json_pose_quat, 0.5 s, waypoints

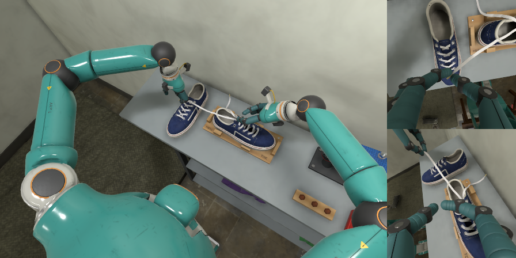R 531 -14 966, -4 70 -72, 93 -24 -28, 30, tips 0 -32 145, 12 -8 133, -12 37 146. L 476 235 950, 0 -7 -100, -21 -98 7, 29, tips 0 7 144, 12 -7 146, -12 -72 147. Base. Camera 144 -131 1693, 31 31 -90, 54 -84 -10
{"right": {"position": [0.531, -0.014, 0.966], "rotation": [0.321, -0.761, -0.527, -0.199], "gripper": 0.030, "thumb": [0.000, -0.032, 0.145], "index": [0.012, -0.008, 0.133], "middle": [-0.012, 0.037, 0.146]}, "left": {"position": [0.476, 0.235, 0.950], "rotation": [0.034, 0.994, -0.104, 0.002], "gripper": 0.029, "thumb": [0.000, 0.007, 0.144], "index": [0.012, -0.007, 0.146], "middle": [-0.012, -0.072, 0.147]}, "base": [0.000, 0.000, 0.000]}

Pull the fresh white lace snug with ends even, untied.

{"right": {"position": [0.521, 0.096, 0.956], "rotation": [0.382, -0.669, -0.577, -0.272], "gripper": 0.029, "middle": [-0.012, 0.038, 0.146]}, "left": {"position": [0.475, 0.238, 0.941], "rotation": [0.048, 0.993, -0.105, 0.007], "gripper": 0.028, "thumb": [0.000, 0.006, 0.145], "index": [0.012, -0.006, 0.146]}}
